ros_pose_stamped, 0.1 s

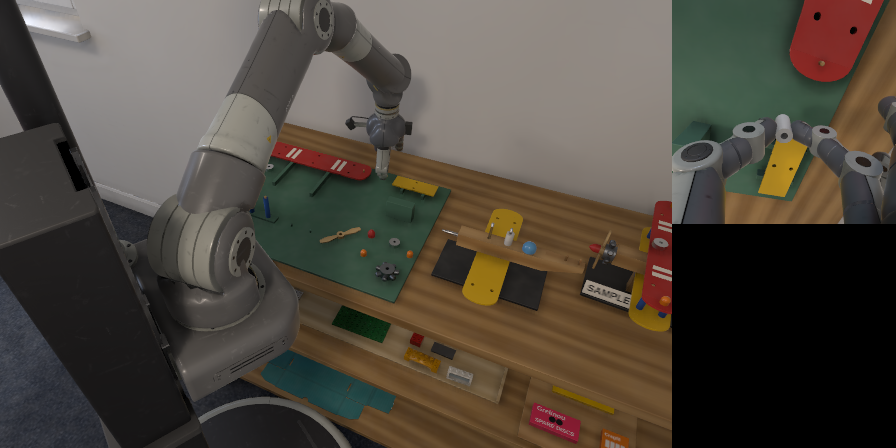R 652 339 837, 5 5 -100, 70 71 6, 10, tips 0 -18 176, 30 96 175, 0 15 178, -30 104 173. Base. Camera -50 -518 1636, 40 63 -67, 84 -55 -2
pose: {position: {x: 0.6516, y: 0.3392, z: 0.8371}, orientation: {x: 0.381, y: 0.924, z: 0.030, w: 0.013}}
gripper: {position: 0.0096}
thumb: {thumb_x: 0.0000, thumb_y: -0.0179, thumb_z: 0.1757}
index: {index_x: 0.0303, index_y: 0.0962, index_z: 0.1755}
middle: {middle_x: 0.0000, middle_y: 0.0150, middle_z: 0.1778}
ring: {ring_x: -0.0303, ring_y: 0.1044, ring_z: 0.1726}
base: {forward: 0.0000, left: 0.0000, turn_left: 0.000}

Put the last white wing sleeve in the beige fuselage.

pose: {position: {x: 0.6518, y: 0.3358, z: 0.8384}, orientation: {x: 0.381, y: 0.924, z: 0.030, w: 0.013}}
gripper: {position: 0.0000}
thumb: {thumb_x: 0.0000, thumb_y: -0.0084, thumb_z: 0.1721}
index: {index_x: 0.0303, index_y: 0.0949, index_z: 0.1759}
middle: {middle_x: 0.0000, middle_y: 0.0002, middle_z: 0.1720}
ring: {ring_x: -0.0303, ring_y: 0.1085, ring_z: 0.1699}
